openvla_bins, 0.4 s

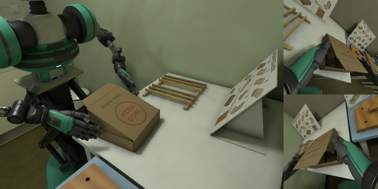R -223 77 713, 54 -13 83, 74 55 -39, 28, tips 55 104 74, 26 142 98, 4 150 106, -17 145 98, -40 123 85. L -117 -23 873, -42 72 -55, -90 -40 17, 26, tips 55 -104 74, 28 -143 97, 4 -146 110, -17 -145 97, -40 -123 85. Base. Camera 1317, -4 -86 -50

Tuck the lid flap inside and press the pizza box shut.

154 109 93 155 134 159 78 128 128 128 128 128 128 128 129 127 128 128 128 128 128 128 157 105 100 136 91 145 77 128 128 128 127 128 127 128 127 127 128 128 128 128 128 128 128 128 128
